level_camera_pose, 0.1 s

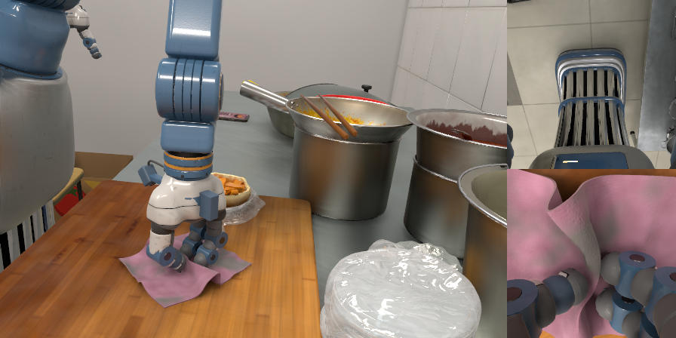R -65 315 530, 0 100 0, 67 0 74, 6, tips 0 -14 113, 15 15 115, -15 14 115. L -488 149 1277, 0 100 0, 100 0 -8, 115, tips 0 72 116, 15 -71 117, -15 -71 117. Camera 360, 3 34 94, 100 -8 0
R484579382500600500567500574006t500500500i500500500m500500500 L378537569500600500600500492115t500500500i500500500m500500500

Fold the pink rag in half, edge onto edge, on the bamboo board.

R484579383500600500567500574004t500501500i500499500m500499500
